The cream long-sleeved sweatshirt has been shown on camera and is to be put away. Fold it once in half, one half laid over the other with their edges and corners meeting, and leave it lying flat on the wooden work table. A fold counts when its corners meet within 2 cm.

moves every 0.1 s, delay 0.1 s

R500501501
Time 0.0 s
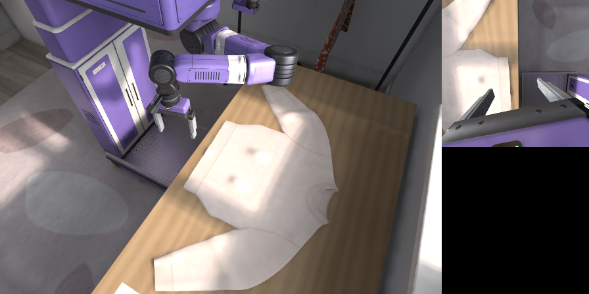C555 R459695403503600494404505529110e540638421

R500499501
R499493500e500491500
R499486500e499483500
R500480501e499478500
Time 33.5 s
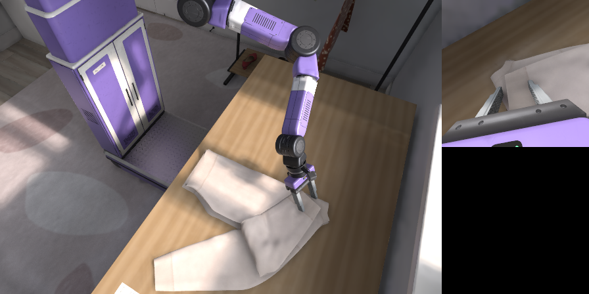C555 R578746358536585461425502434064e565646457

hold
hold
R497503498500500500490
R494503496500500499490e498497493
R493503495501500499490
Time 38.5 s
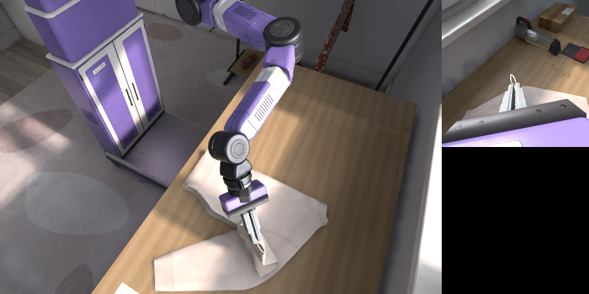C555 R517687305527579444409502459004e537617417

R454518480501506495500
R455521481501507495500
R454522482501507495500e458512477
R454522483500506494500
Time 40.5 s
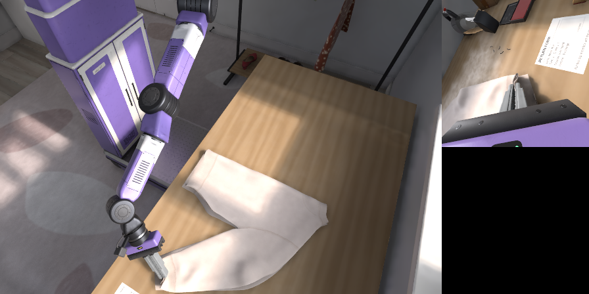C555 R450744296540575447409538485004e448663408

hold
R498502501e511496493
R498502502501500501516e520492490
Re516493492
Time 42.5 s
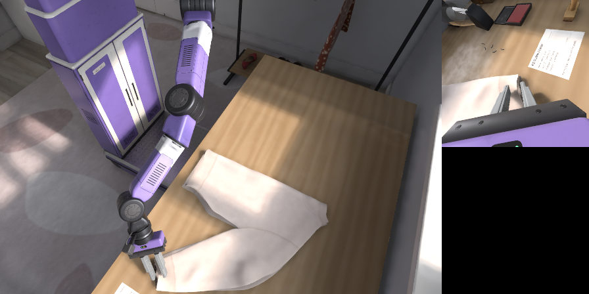C555 R446746296522580444403515483027e471657401

R488500499499500508505
R488494499498500508500
R489486498498500506507e512487497
R493472499499500504500e517477494
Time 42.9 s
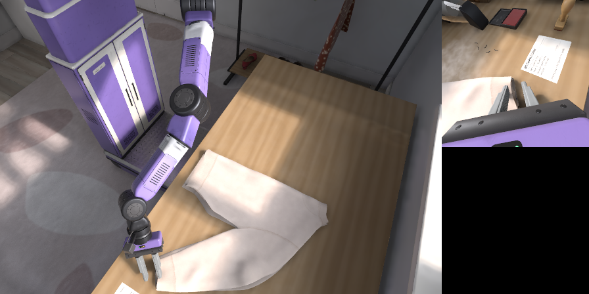C555 R441745295512581443401503483032e474657400

R498459503500500502508e524469492
R509454510500499500500
R517455516500497500507
R524457520500496500500
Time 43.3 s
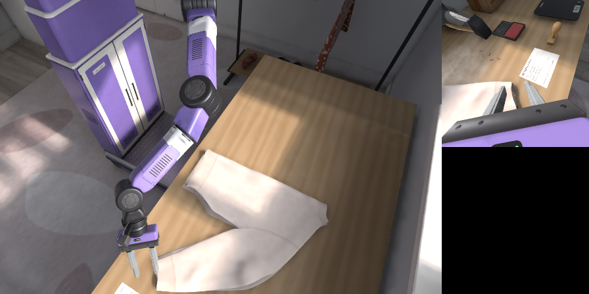C555 R440729297510581442402500482047e485645398

R527459522501496500507e541465504
R527462522501497499500
R525465521501497499503
R520473516500497500500
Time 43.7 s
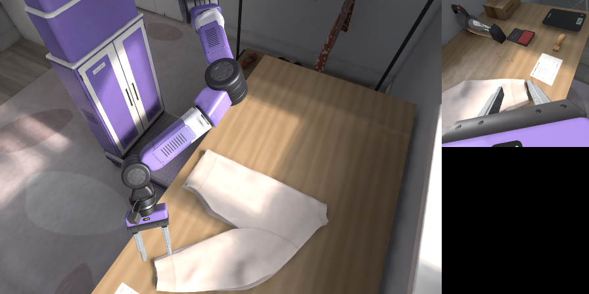C555 R451711305513581442403500477061e502632399

R514481511500498500500
R507491506
R502497503
hold
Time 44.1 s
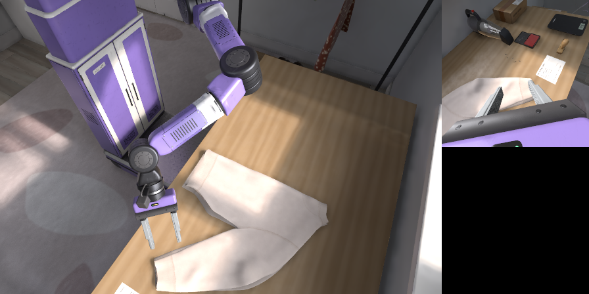C555 R457703310515581443403500475064e511626401

hold
hold
hold
R501504510501499500500
R501508522502499500496
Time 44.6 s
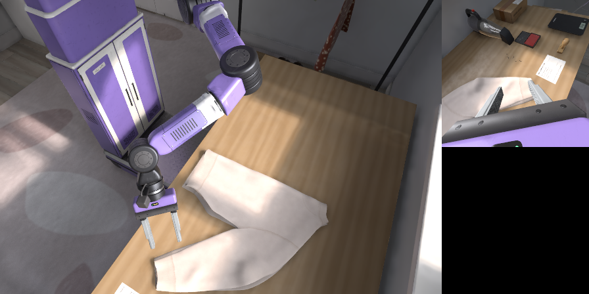C555 R457703310515581443403500475064e511626401

R501513533503500501500e516496507
R502516541503500501494
R502517547504500501500
R502519550504500501497
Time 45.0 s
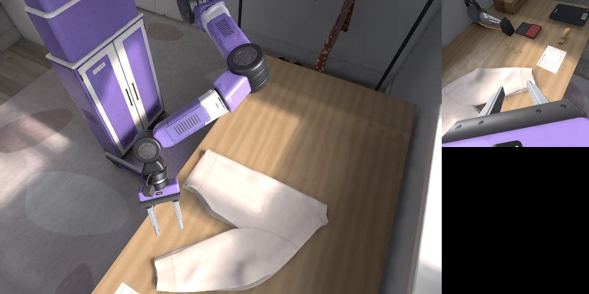C555 R458707323514583446403500474057e517626404

R503519550504499501500e518503509
R502520550505499501497e517502509
R501519550505500501500
R502520551505500501497
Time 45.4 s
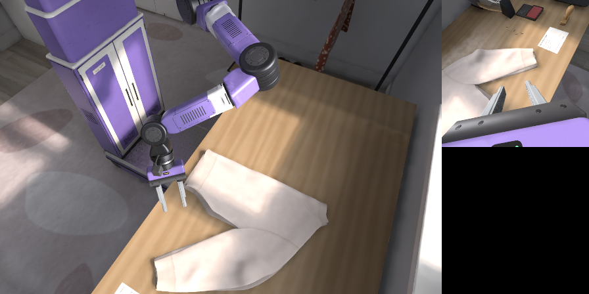C555 R459715344513586451403500474051e525628408

R502519550504499501500
R502519549504499501497
R502518547505500501500e509507507
R502516542504500501500
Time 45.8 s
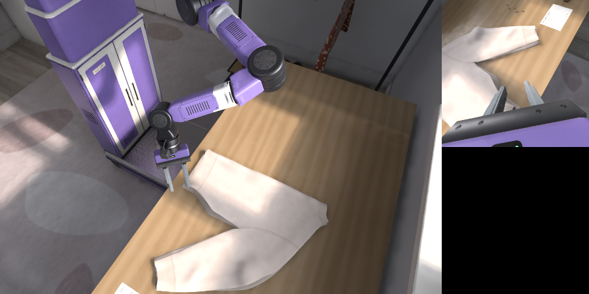C555 R461723366512589456404500473045e531634411

R501513532503499501500
R501510523
R500505512501500500500
hold
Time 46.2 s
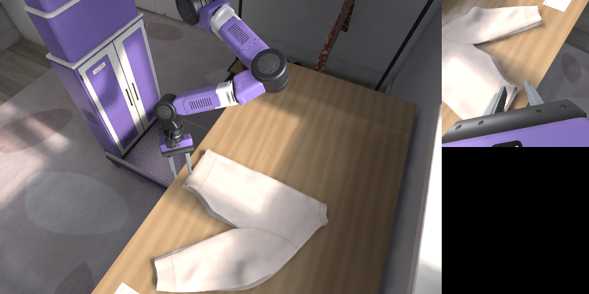C555 R462729381511591460404500473045e533637414

hold
hold
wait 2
R501501500
hold
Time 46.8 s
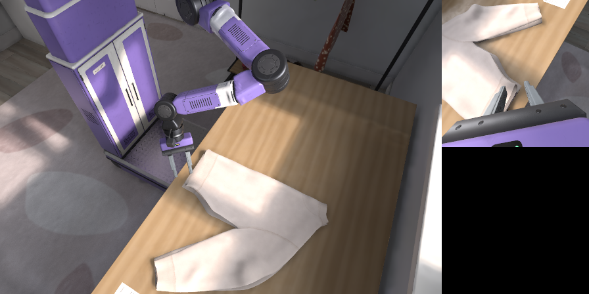C555 R462729381511591460404500473045e533638414

hold
hold
R505508496502500499500
R510516490503500498500
R510523489503500498500
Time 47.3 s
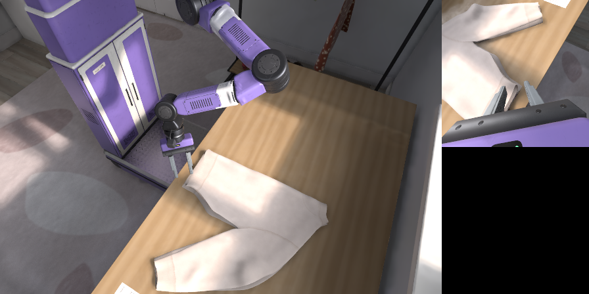C555 R463730381512591461404501473045e534638414

R509526491503500498500
R506525495
R502521498
R500519500
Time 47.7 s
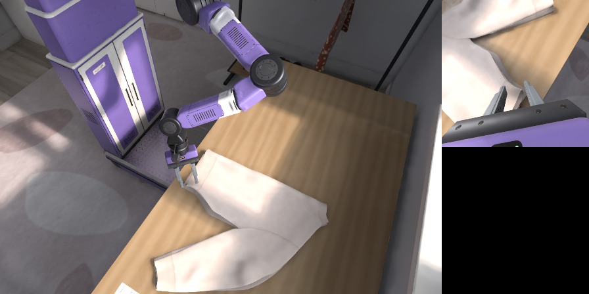C555 R467740377514593465404505473045e533642414

R499517501
R499510501
hold
hold
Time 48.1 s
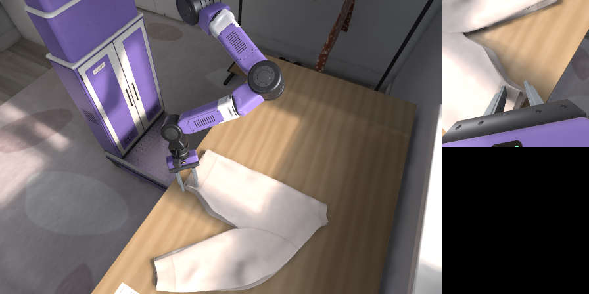C555 R467747376514593465404505473045e532647414

hold
R500501500
R500502500
hold
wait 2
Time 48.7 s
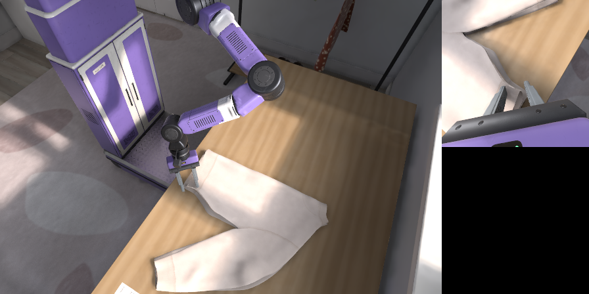C555 R467748376514593465404505473045e532647414

R499502501
hold
R500502501
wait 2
R500502500
hold
R500502501
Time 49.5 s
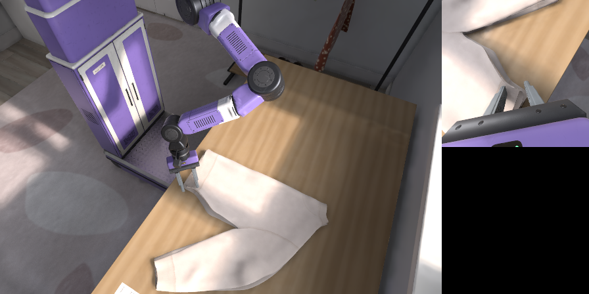C555 R467748376514593465404505473045e532647414

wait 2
R502502501500500500492
R504502502500500499483
R505502502
R504501502500500499487
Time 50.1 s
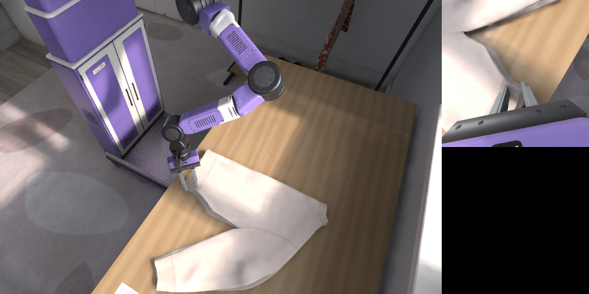C555 R468748377515592465404506473028e532647415

R505501502
R505502502501500499491e501494499
R506502502
R504501502
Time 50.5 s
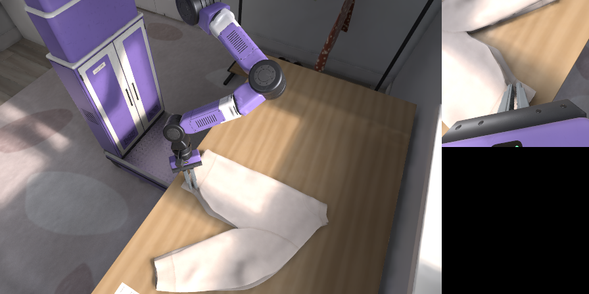C555 R470748377517592466404507473009e532646415

R504501501
hold
hold
R501502500500500500495
hold
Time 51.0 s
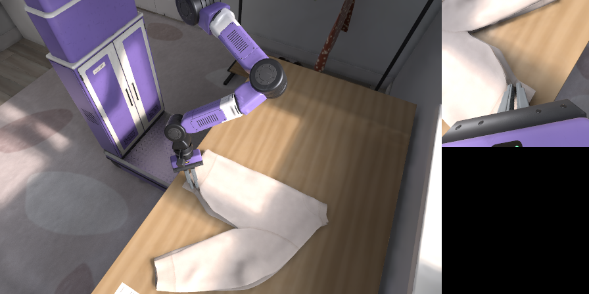C555 R471748378516593466404507473008e533646415

hold
hold
hold
hold
R499499500501499497500
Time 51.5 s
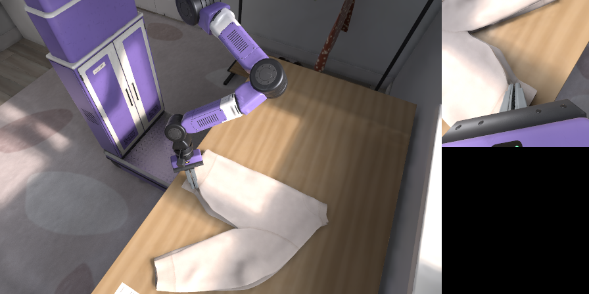C555 R471748378516593466404507473004e533646415

R496497500502499495500
R494496499503500494500
R493496499504500493500
R493496500504499493500
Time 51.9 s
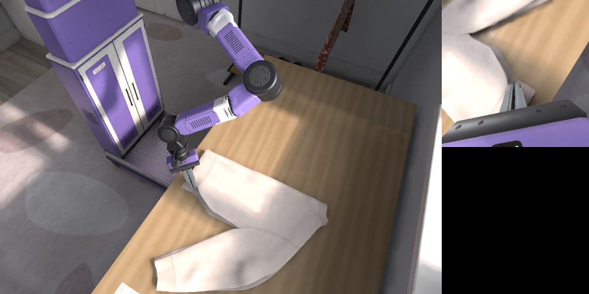C555 R469747377523592469405515474003e528645412

R494497500503500493500
R495499500503500493500
R495500500503500493500
R495501500503499494500
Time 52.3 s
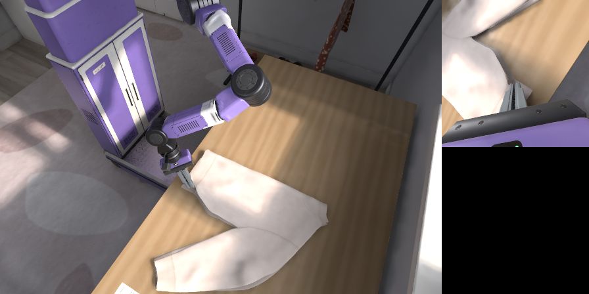C555 R467746377533591474407527474003e519644406

R495501500503499494500
R495501500503500494500
R495501501503500494500
R496502501502499494500
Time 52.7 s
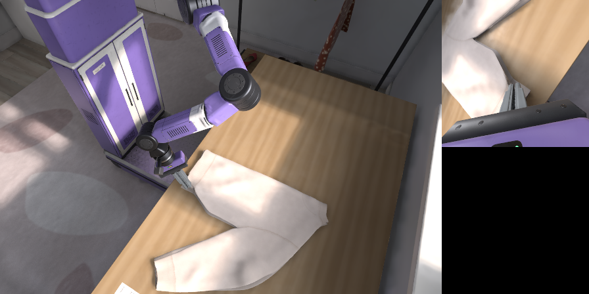C555 R465746377542588478410536475003e511645403

R496502500502499494500
R496502500503500494500
R496501501502500495500
R498501501501500497500
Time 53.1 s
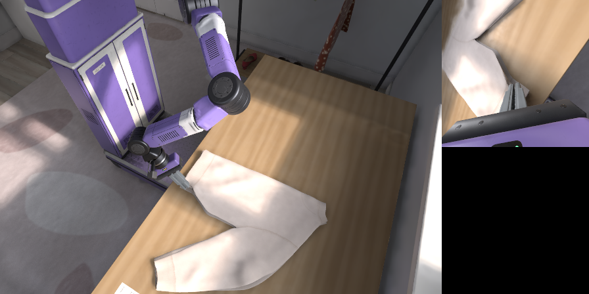C555 R463746377550585482414545476003e503647401

hold
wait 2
R499501501500500500517
hold
hold
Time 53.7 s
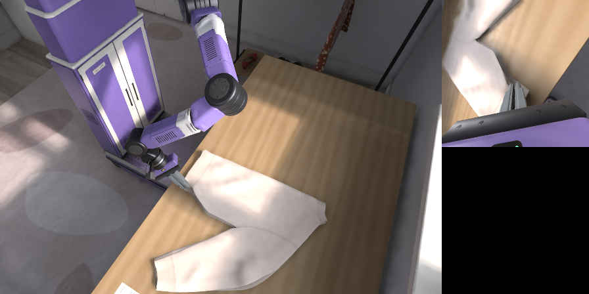C555 R463746377551584482415547476003e501647400

hold
hold
hold
R500500500500500501500
R500500500499500503500
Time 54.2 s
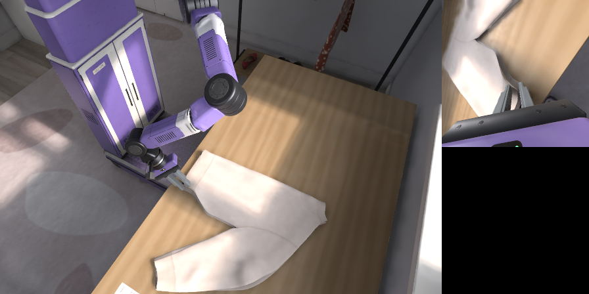C555 R463746377551584482415547476020e500647400

R499501500498500505500
R499501500498500505500
R499501500498500505500e510494502
R498501500499500505500
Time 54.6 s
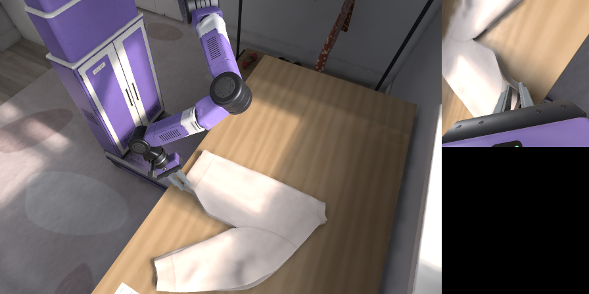C555 R462746377545587480412540475020e504647401

R498500500499500505503
R498500500498500505500
R499501500498500505500
R498501499498500506500
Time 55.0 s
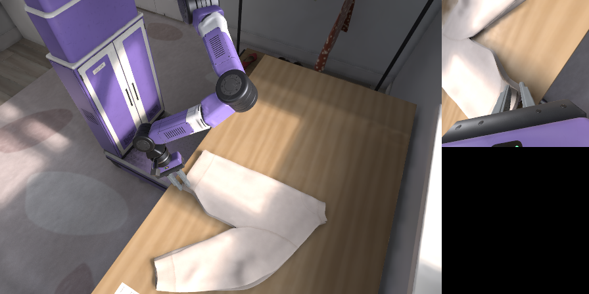C555 R462746377539590478409533475023e509646402

R497501499498500507500
R495501499498500507500
R495501499498500507503
R493501498498500507500
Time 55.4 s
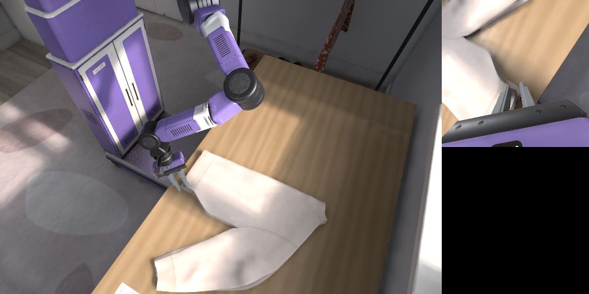C555 R460747376529593476406523474026e514646404

R493501498498500507500
R492501498498500508500
R492501498497500508503
R492501498497500508500
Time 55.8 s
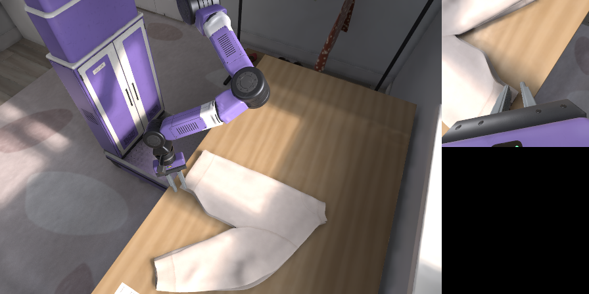C555 R457747375519594473404512473029e519647407

R492495498498500507505
R492483498498500506500
R494470498498500504508e510479501
R497459500498501501500e507469498
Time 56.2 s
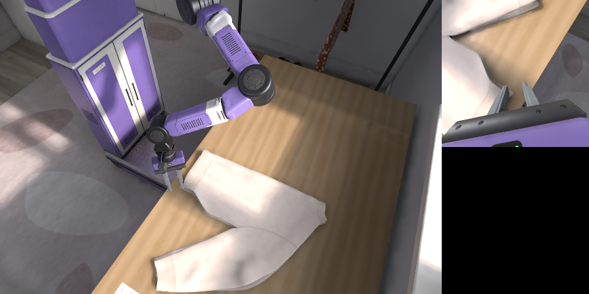C555 R453742374510595470404501473042e524647409

R500453501495502499509
R504454504491503498500
R507461505489503497505
R506471505491502497500
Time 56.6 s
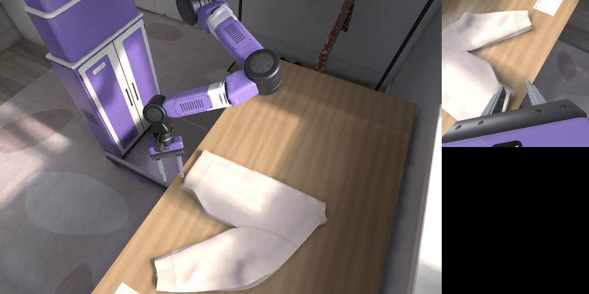C555 R454722375509591460403500476056e527634410

R504483504495501498500
R502494502
R501499500499500500500
R500501500
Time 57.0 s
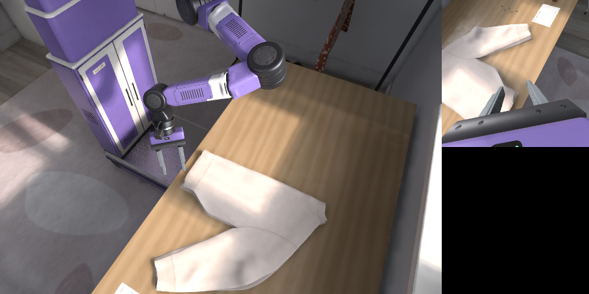C555 R456715376510588454402500478056e529629410

hold
hold
R504509501502500500490
R509519501503499501472
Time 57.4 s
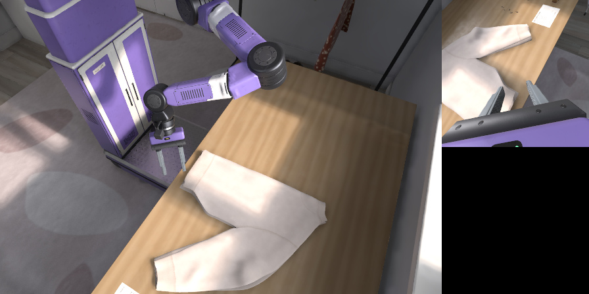C555 R456715376510588454402500478056e530630410

R514528502504498501500
R517534503505498501476e511513509
R519536503506498502500e513512511
R518536502506498502495e510514510
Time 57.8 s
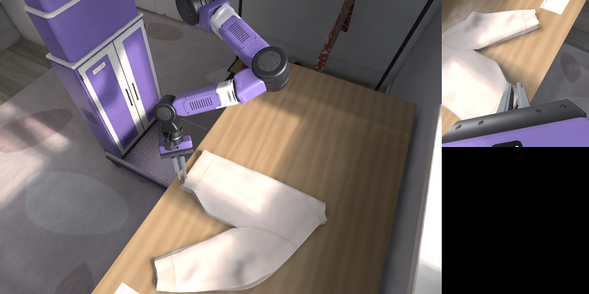C555 R462728376510591461403500475011e533635413

R513533502504498501500e506515507
R507530502503499501500
R502525501
R498519499
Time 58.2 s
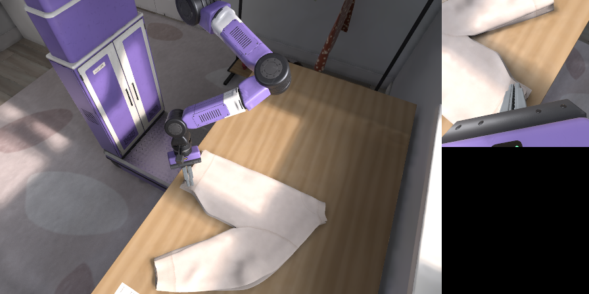C555 R467742377509594467404500473002e536642417

R494513499
R491507499
R489504498
R489503498
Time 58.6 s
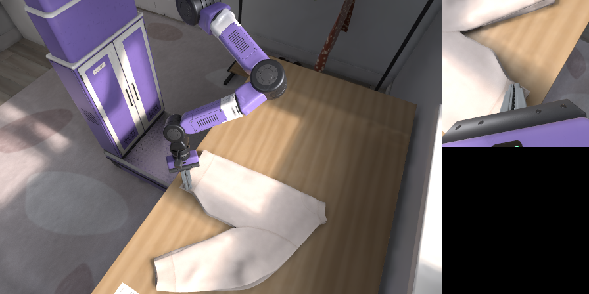C555 R465747376509594467404500473002e534647416

R492504498
R495504498
R497503499
hold
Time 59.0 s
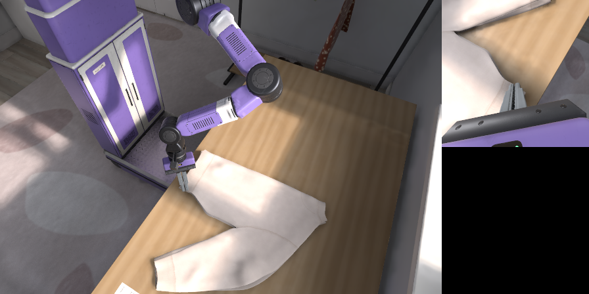C555 R462748375509594467404500473003e530649414

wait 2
R499502501
R499503501
hold
R499500501
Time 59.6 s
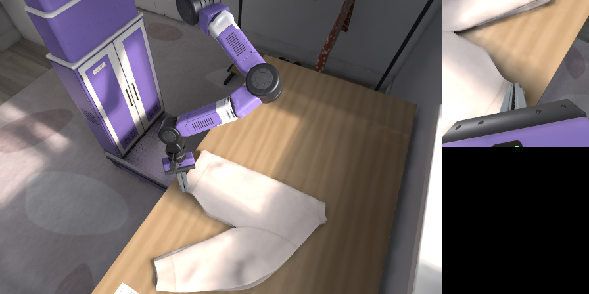C555 R461749375510594467404500473003e530649414

R499491501
R499480501500500500512
R499470502498500500500
R497464504496501499540e505475498
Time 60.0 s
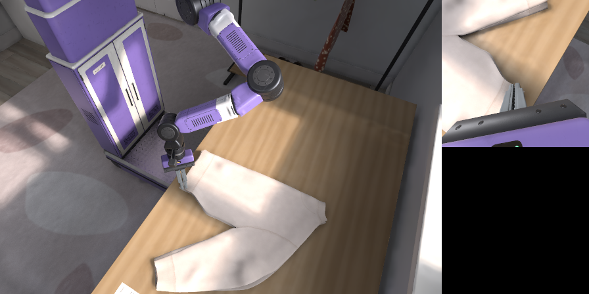C555 R461742375509594466404500473008e531646414

R494460506493502498537e500472495
R491459508490503497534
R493467508491503497500
R495477505493502498500
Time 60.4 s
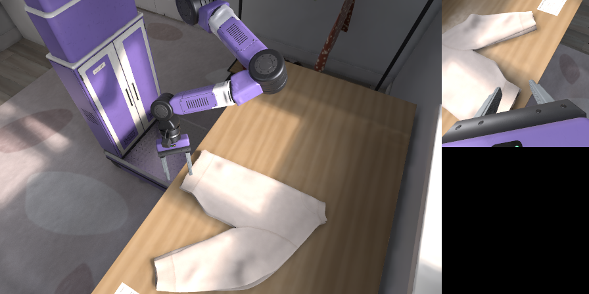C555 R458725378510589455403500477070e531636412

R497488503
hold
hold
hold
R507502492499500500497
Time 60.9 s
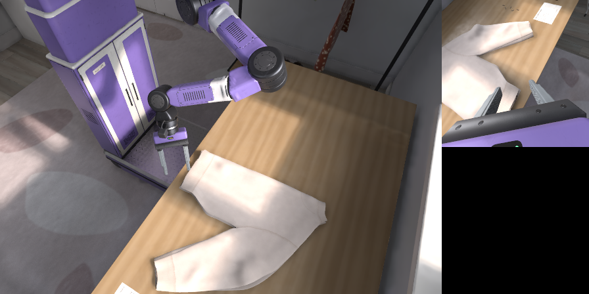C555 R457720379511587451402500478070e530634411

R515503483499501500492
R523504474499502500500
R529505467499502499494
R532505462499502500500
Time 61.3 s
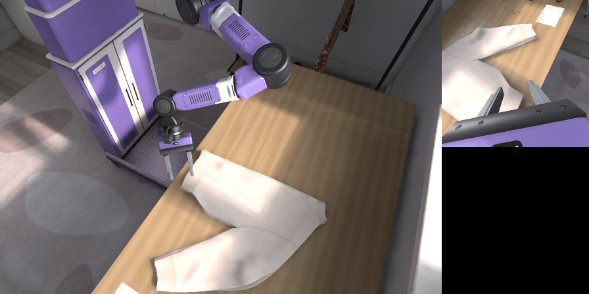C555 R463721372510586450402500479062e535632414

R534505461498502500494e517489514
R535505460498502500500e512490511
R534505460498502500494
R534506460498502500500
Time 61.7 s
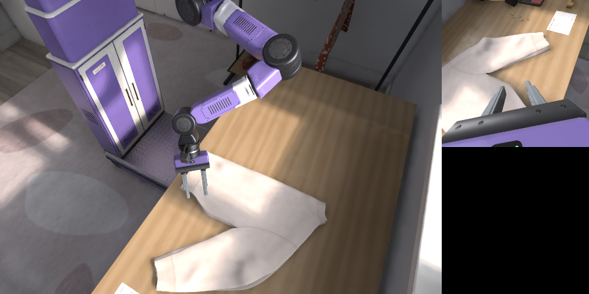C555 R478723354509585448402500482050e541629419

R534506461498502500494
R534505461498502500500
R534505460498503500494
R534505460498503500500e498498496
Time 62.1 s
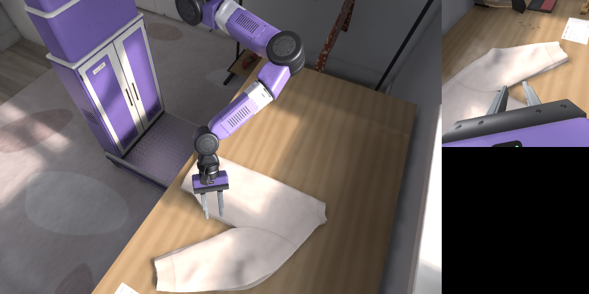C555 R493726336508584446401500485038e544629422

R533505461498502500494e494500494
R531505463498502500500e492502492
R528504467498502500500
R522503475
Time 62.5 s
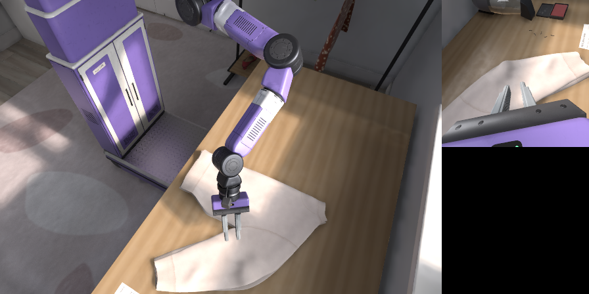C555 R507728319506583444401500489026e541629419

R515503483499501499500
R507502491
R502500498499500500497
R500499500499500500497
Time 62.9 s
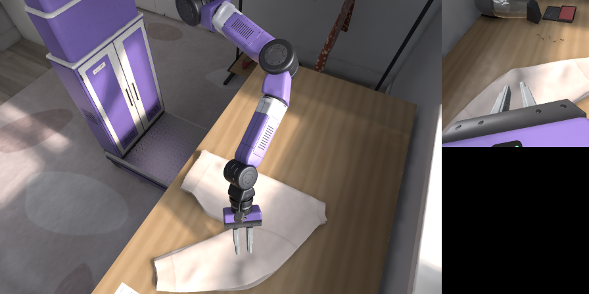C555 R514729310506582443400500491026e539632417

hold
hold
R499501501
hold
hold
